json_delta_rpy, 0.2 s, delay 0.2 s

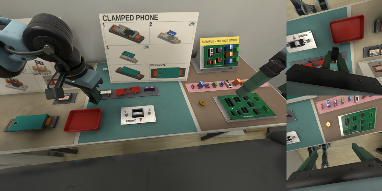R 329 -327 217, 0 0 -100, 0 -100 0, 110. L 435 157 104, 0 0 -100, 43 91 0, 19. Base. Camera 210 -7 416, 56 -6 -83, -10 -99 0

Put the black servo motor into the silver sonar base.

{"left": {"position": {"x": -14.8, "y": -52.1, "z": -0.6}, "rotation": {"roll": -0.1, "pitch": 0.0, "yaw": -20.8}, "grip": 0.01}}
